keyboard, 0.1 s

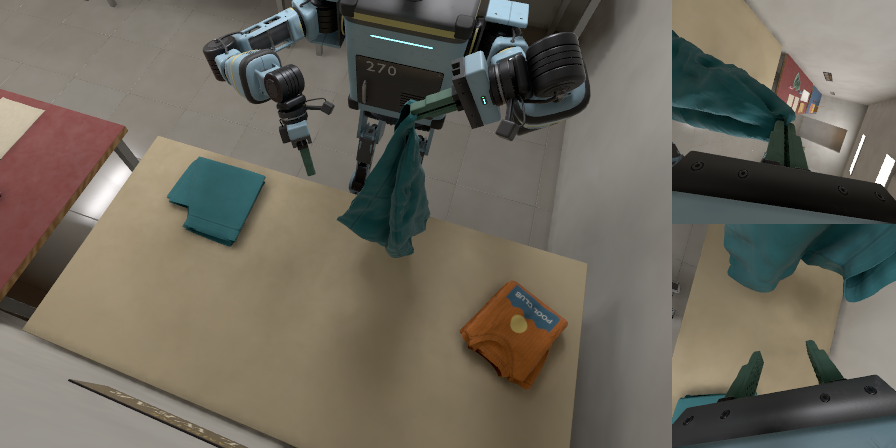R -92 853 602, 22 84 -51, 16 -54 -83, 60. L 127 538 489, -87 50 7, -49 -87 12, 3. Base. Camera 1239, -3 89 45, 100 3 0

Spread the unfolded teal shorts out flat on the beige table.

R> a1 f1 s3 i1 e1 l4 L> x1
